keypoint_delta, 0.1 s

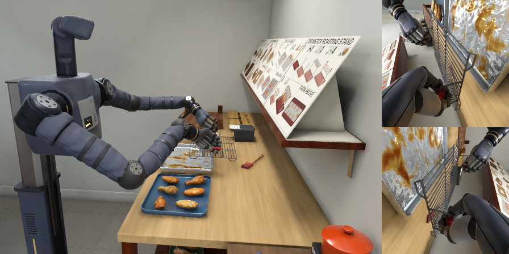R 109 462 1240, 78 62 -5, 6 0 100, 0, tips 15 42 123, 21 51 125, 5 56 126, -13 55 122, -28 49 110. L 127 462 1539, 79 62 -5, 6 0 100, 0, tips 15 -42 123, 20 -51 125, 4 -56 125, -12 -54 122, -28 -50 110. Base. Camera 1471, 0 28 96, 100 -1 0

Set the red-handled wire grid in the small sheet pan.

R495497500500499495501499504t503513495i499491496m499495498r501498499l500500500 L495497500500499502501499502t503485494i500508497m500505498r500503499l500500500 B464500500
